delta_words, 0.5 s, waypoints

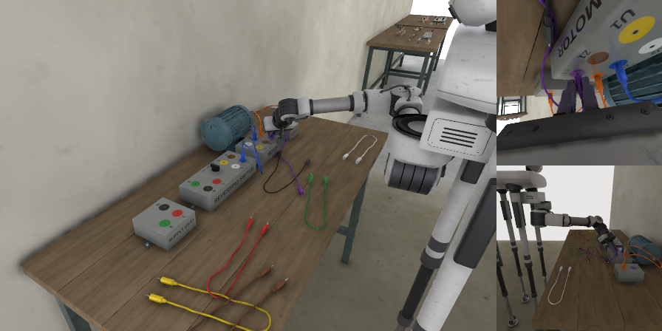R 98 564 1186, -17 71 69, -97 -1 -23, 12. Base. Camera 646, 0 52 86, 100 0 0

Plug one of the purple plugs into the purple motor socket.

R right 1 down 21 away 1 tipaway 0 close 12
